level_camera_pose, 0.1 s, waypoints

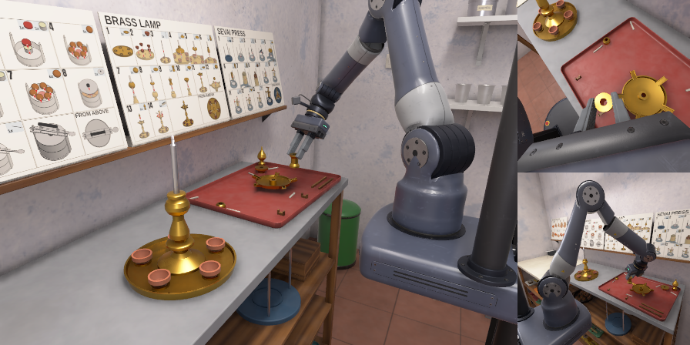R 113 285 1055, -48 81 -34, -59 -1 81, 29. Base. Camera 427, 0 31 95, 100 0 0
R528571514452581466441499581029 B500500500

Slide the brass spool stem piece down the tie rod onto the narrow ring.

R517562497451581467443499582000 B500499500
